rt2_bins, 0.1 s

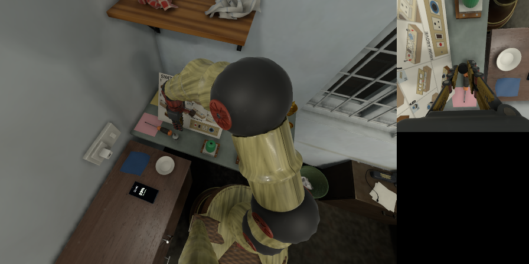R 403 413 132, 1 1 -100, -100 8 -1, 24. Base. Camera 37 213 854, 44 11 -89, 26 -97 0

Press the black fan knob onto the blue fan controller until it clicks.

0 126 109 129 128 128 116 255 128 128 128
